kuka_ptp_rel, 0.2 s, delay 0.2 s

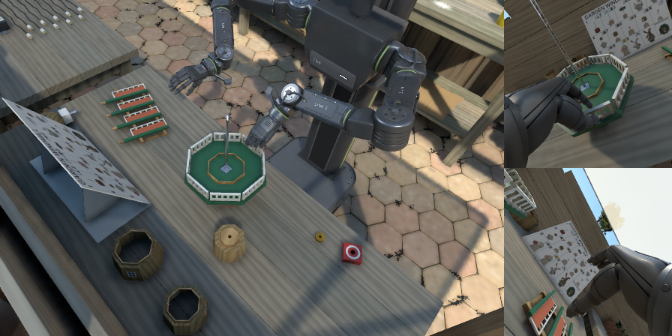R joints 77 80 -104 127 -26 -52 92, 538 -325 168, 72 -22 -66, 70 22 68, 81, tips 13 -11 103, 17 85 105, 4 90 106, -10 90 102, -24 88 86. L joints 95 26 -106 117 40 -71 116, 506 -16 147, 13 -29 -95, -99 -11 -10, 8, tips 13 -25 104, 13 -54 106, 5 -37 62, -8 -34 56, -18 -33 50. Torso joints 635. Base. Camera 1064 441 972, -47 -37 -80, -69 72 8

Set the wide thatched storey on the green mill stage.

R: PTP_REL {A1 0.32, A2 0.15, A3 1.33, A4 -0.34, A5 5.26, A6 -2.85, A7 5.09}
R: GRIP(80.1)
L: PTP_REL {A1 4.81, A2 0.90, A3 -1.31, A4 1.71, A5 3.18, A6 0.37, A7 0.08}
L: GRIP(7.3)
